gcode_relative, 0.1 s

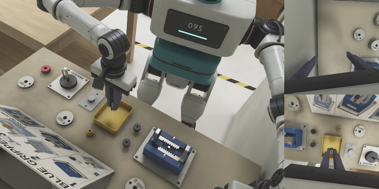R 417 -171 81, 0 0 -100, -19 -98 0, 14. L 626 241 99, 0 0 -100, 0 -100 0, 128. Camera 811 6 702, -60 -13 -79, -34 93 10

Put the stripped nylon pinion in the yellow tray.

T1 G91 G1 X0.0 Y-0.2 Z-2.4 A0.0 B0.0 C0.0 S9.4
